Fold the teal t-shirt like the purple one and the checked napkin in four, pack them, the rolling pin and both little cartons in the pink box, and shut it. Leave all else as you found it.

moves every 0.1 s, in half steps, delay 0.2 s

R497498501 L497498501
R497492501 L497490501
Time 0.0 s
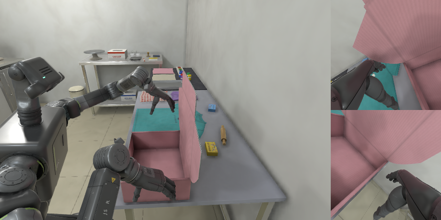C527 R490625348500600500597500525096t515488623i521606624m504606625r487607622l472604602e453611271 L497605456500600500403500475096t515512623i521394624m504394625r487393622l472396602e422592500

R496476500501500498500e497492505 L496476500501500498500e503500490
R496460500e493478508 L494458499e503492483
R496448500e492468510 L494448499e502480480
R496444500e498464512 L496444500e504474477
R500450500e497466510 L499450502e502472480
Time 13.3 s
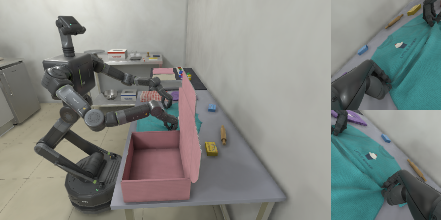C527 R508650483500599510591496541000t518545621i522556626m505552625r487547621l472549609e414609441 L505650559500599490406504533000t516467623i521454624m504457623r488453622l473451609e420612620

hold
L499498502
Rm501490494
R497498501
R497496501 L497496501
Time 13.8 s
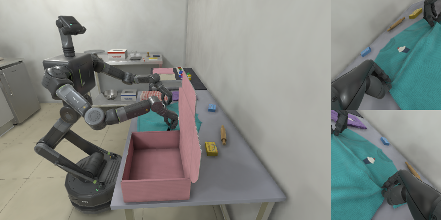C527 R508644483499599510591496542000t517545621i521556626m504551625r488547621l472549609e415606440 L504645559501599490405504532000t516467623i521454624m503457623r488453622l473451609e421611621

R496496500
L497498501
hold
hold
hold
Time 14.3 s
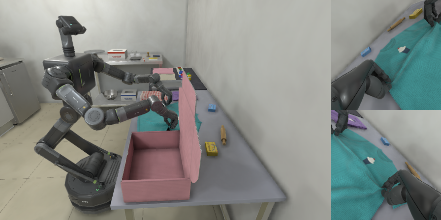C527 R508644483500599510591496542000t518545621i521556627m506552625r488547621l472549609e415606440 L504644559501599490405504532000t516467623i521454624m503457623r488453622l473451609e420610621

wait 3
R500474509 L498474508
R501448519e516476500 L499446518e509474517
R502422526 L500420525e513462521
R502410529 L502408529e515458518
R509402528 L511402525
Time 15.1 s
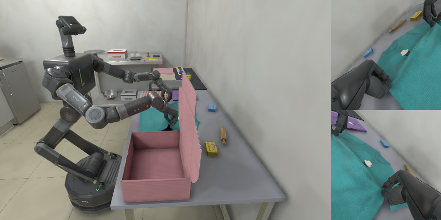C527 R509637486499599510591496542000t518545621i521556627m506552625r488547621l472549609e416604440 L504637561501599490405504532000t516467623i521454624m503457623r488453622l473451609e421608623

R518402521501500498500 L521402521499502497500
R528404511500502496500 L532404513500502496500
R536406506501502494500 L540404506501502494500
R539408504500502491500 L542408503500502491500
R540412502501502489500 L543412501501502489500
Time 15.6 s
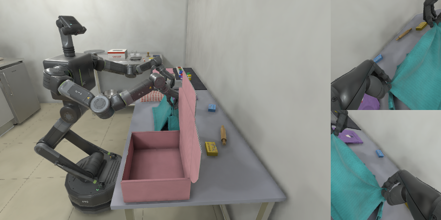C527 R514612491502599510591494541000t518545621i521556627m506552625r488547621l472549609e424592444 L510612567503599489406506533000t516467623i521454624m503457623r488453622l473451609e427596624

R537424503500500484500 L540424502502500485500
R528446499501500478500 L530446500501500478500
R492484493500502470500 L493484496500500470500
R454516488501502466500 L455518491501500466500
R430536486501500469500 L432534487501500469500
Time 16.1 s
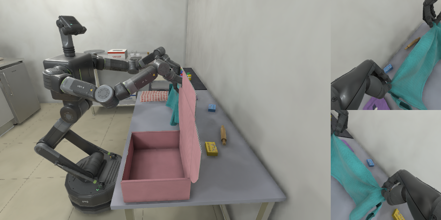C527 R524593492516598511589480541000t518545621i521556627m507552625r488547621l472549609e429581450 L521593567517598490408520534000t516466623i521453624m503457623r488453622l473451609e433586619

R424536485503498474500e431568427 L425534486501500473500e448552551
R425536486503500479500e430554436 L425536486501500478500
R427540487501500482500 L428540485501500482500
R429542488500500484500 L430540486500500484500
R431542489501500487500 L431542489501500487500
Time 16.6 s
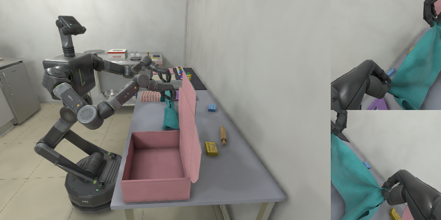C527 R507602488541591512582458540000t518544621i521556627m507551625r488547621l472549609e413599431 L504602564542590491416542534000t516466623i521453625m503456623r488453622l473451609e420600632

R432544490501498489500 L431544489501502489500
R434546491500498491500 L434546491500502491500
R434548491500500491500 L437548490499500493500
R436550492500500491500 L439550491499500493500
R440550492 L438552493501500494500
